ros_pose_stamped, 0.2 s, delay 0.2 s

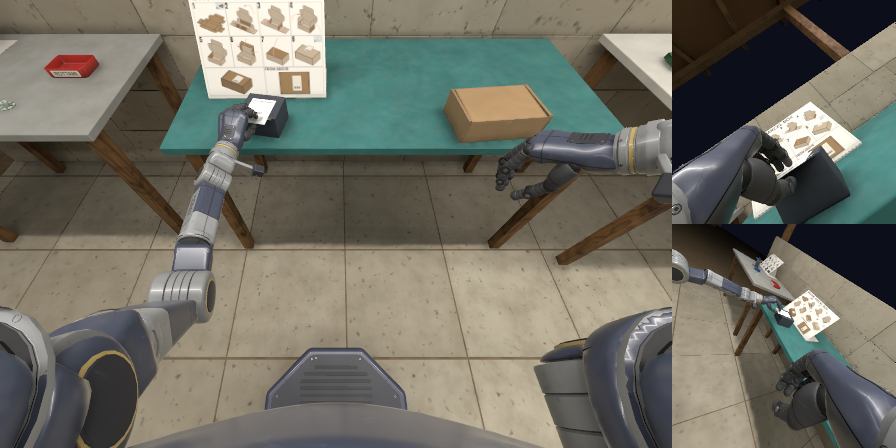R 403 -304 1002, 6 18 -98, 69 70 17, 12, tips 15 33 124, 21 60 125, 4 60 126, -13 61 122, -27 63 109. L 771 241 858, 85 -16 -50, -49 10 -87, 13, tips 15 -33 125, 21 -60 126, 4 -62 125, -13 -61 122, -28 -64 109. Base. Head 0 58. Camera 102 -1 1367, 53 0 -85, 0 -100 0
right_pose: {position: {x: 0.4028, y: -0.3040, z: 1.0018}, orientation: {x: -0.375, y: -0.922, z: -0.094, w: 0.005}}
right_gripper: {position: 0.0120}
right_thumb: {thumb_x: 0.0149, thumb_y: 0.0333, thumb_z: 0.1241}
right_index: {index_x: 0.0209, index_y: 0.0603, index_z: 0.1252}
right_middle: {middle_x: 0.0041, middle_y: 0.0604, middle_z: 0.1256}
right_ring: {ring_x: -0.0128, ring_y: 0.0612, ring_z: 0.1216}
right_little: {little_x: -0.0274, little_y: 0.0626, little_z: 0.1095}
left_pose: {position: {x: 0.7708, y: 0.2407, z: 0.8576}, orientation: {x: -0.551, y: 0.668, z: -0.385, w: 0.320}}
left_gripper: {position: 0.0135}
left_thumb: {thumb_x: 0.0149, thumb_y: -0.0326, thumb_z: 0.1246}
left_index: {index_x: 0.0208, index_y: -0.0604, index_z: 0.1257}
left_middle: {middle_x: 0.0039, middle_y: -0.0617, middle_z: 0.1253}
left_ring: {ring_x: -0.0128, ring_y: -0.0612, ring_z: 0.1219}
left_little: {little_x: -0.0276, little_y: -0.0641, little_z: 0.1092}
base: {forward: 0.0000, left: 0.0000, turn_left: 0.000}
head: {pan: 0.000, tilt: 1.011}

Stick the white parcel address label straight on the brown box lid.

right_pose: {position: {x: 0.4027, y: -0.3038, z: 1.0019}, orientation: {x: -0.375, y: -0.922, z: -0.094, w: 0.005}}
right_gripper: {position: 0.0121}
right_thumb: {thumb_x: 0.0147, thumb_y: 0.0334, thumb_z: 0.1241}
right_index: {index_x: 0.0209, index_y: 0.0599, index_z: 0.1256}
right_middle: {middle_x: 0.0041, middle_y: 0.0606, middle_z: 0.1257}
right_little: {little_x: -0.0275, little_y: 0.0626, little_z: 0.1095}
left_gripper: {position: 0.0000}
left_thumb: {thumb_x: 0.0149, thumb_y: -0.0406, thumb_z: 0.1247}
left_index: {index_x: 0.0209, index_y: -0.0509, index_z: 0.1259}
left_middle: {middle_x: 0.0039, middle_y: -0.0535, middle_z: 0.1254}
left_ring: {ring_x: -0.0128, ring_y: -0.0514, ring_z: 0.1220}
left_little: {little_x: -0.0276, little_y: -0.0559, little_z: 0.1092}
head: {pan: -0.002, tilt: 1.010}
